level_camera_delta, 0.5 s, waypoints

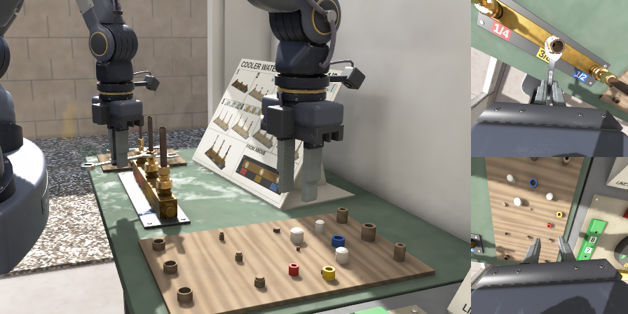R 86 212 645, 0 100 0, 58 0 -82, 36. L -226 258 947, 0 100 0, 70 0 -71, 10. Base. Camera 1131, 0 26 97, 100 -1 0

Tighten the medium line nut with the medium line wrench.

R500500500 L488500521501536499490 B500500500
